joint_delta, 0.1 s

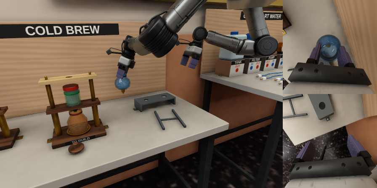R joints -27 -6 -21 133 -5 -91 155, 253 -78 215, 26 22 -94, 62 -79 -1, 94. L joints 38 23 -60 84 22 -79 -113, 565 142 182, 37 11 -92, 27 -96 0, 49. Torso joints 508. Camera 68 888 386, 43 -84 -34, -90 -44 -3

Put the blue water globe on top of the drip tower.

R500500500500499500500500 L510552529552533462505488
